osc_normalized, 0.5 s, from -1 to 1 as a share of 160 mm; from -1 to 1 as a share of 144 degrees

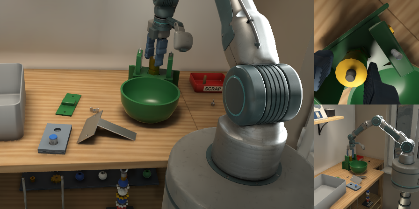R 620 278 154, 0 1 -100, -74 -68 0, 49. Base. Camera -701 149 741, 86 8 -50, 14 -99 9

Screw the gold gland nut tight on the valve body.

[0.004, -0.001, 0.003, -0.001, 0.000, 0.001, 0.31, 0.000, 0.000, 0.000]
